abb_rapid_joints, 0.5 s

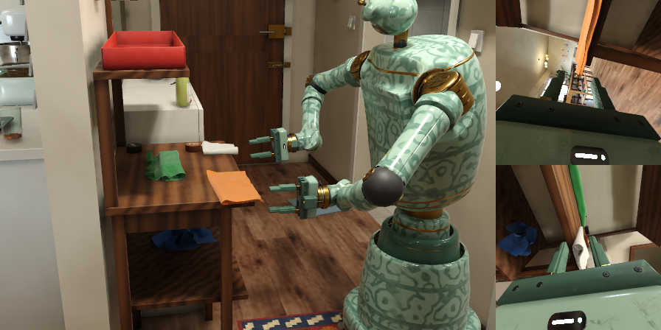R joints 58 71 -99 128 -30 -84 53, 498 -299 803, 100 2 -10, 10 -1 100, 40. L joints 68 31 -113 112 -6 -119 62, 525 116 779, 100 -1 1, 1 0 -100, 50. Torso joints 199. Base. Camera 848 1419 1324, -18 -93 -31, -98 19 0
T_ROB_R: MoveAbsJ [57.9,70.7,-99.1,127.7,-30.2,-83.8,53.0], vmax, fine, tool0;
T_ROB_R: g_MoveTo 40.4;
T_ROB_L: MoveAbsJ [68.4,30.9,-113.0,112.1,-5.7,-119.4,62.0], vmax, fine, tool0;
T_ROB_L: g_MoveTo 50.3;
Set_torso [199.0];
Set_base [0.0,0.0,0.0];

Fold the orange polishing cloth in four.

T_ROB_R: MoveAbsJ [58.0,70.8,-99.1,127.8,-30.1,-83.8,52.9], vmax, fine, tool0;
T_ROB_L: MoveAbsJ [69.4,30.3,-112.3,110.3,-5.0,-117.6,61.6], vmax, fine, tool0;
Set_base [0.0,-0.1,0.0];
